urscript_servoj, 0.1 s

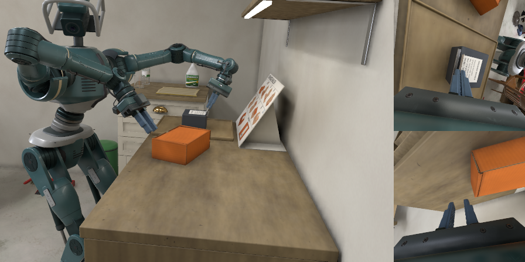R joints 125 45 -125 130 -124 64 94, 483 -170 129, 69 1 -72, -1 100 0, 22. L joints 113 51 -124 67 -45 96 123, 482 345 117, -29 -38 -88, -86 -30 42, 0. Torso joints 366. Base. Camera 1063 -1116 449, -38 88 -28, 91 41 5
servoj([2.1762, 0.7925, -2.1770, 2.2664, -2.1705, 1.1165, 1.6457]) # right
rq_move(204) # right
servoj([1.9776, 0.8884, -2.1583, 1.1680, -0.7928, 1.6698, 2.1386]) # left
rq_move(254) # left
set_torso([0.366])
set_base([0.000, 0.000, 0.0000])

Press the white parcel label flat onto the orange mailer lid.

servoj([1.9780, 0.8888, -2.1584, 1.1694, -0.7926, 1.6703, 2.1391]) # left
rq_move(255) # left
set_base([0.000, 0.000, 0.0001])
